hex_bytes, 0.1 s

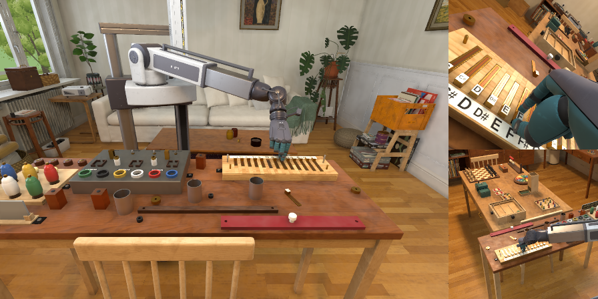R 224 380 729, -1 100 -2, 0 -2 -100, 0, tips 15 38 122, 16 62 122, 7 33 78, -8 29 68, -16 30 59. Base. Camera 426, 1 44 90, 100 -2 0

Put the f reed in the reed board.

7FD7E97FE8087F97F2FFF8008008008008008008007FC7ED8018017EF800800800800800800
